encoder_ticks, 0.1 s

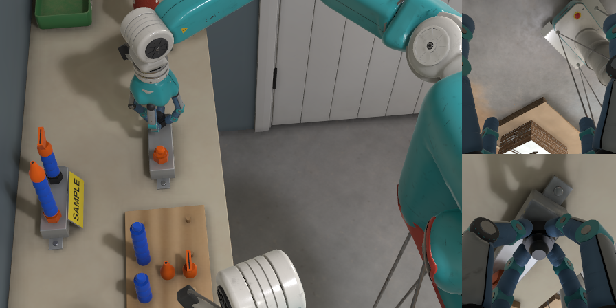R joints 39 78 -47 87 -96 79 37, 436 -516 900, -1 0 -100, -93 36 1, 21, tips 0 -17 122, 17 0 123, 0 17 123, -17 0 123. L joints 97 37 -69 98 -78 95 -9, 415 61 1108, 0 0 -100, 0 -100 0, 126, tips 0 73 123, 73 0 123, 0 -73 123, -73 0 123. Torso joints 488. Base. Camera 517 348 1965, -14 -57 -81, -97 25 0
2491,2938,1514,3043,961,2951,2473,21,0,-17,122,17,0,123,0,17,123,-17,0,123,3149,2471,1263,3160,1161,3129,1951,126,0,73,123,73,0,123,0,-73,123,-73,0,123,488,0,0,2048

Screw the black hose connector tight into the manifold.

2487,2934,1522,3044,955,2960,2805,6,0,-2,115,-7,0,108,0,-7,108,6,0,110,3149,2471,1263,3161,1161,3129,1951,126,0,73,123,73,0,123,0,-73,123,-73,0,123,488,0,0,2048
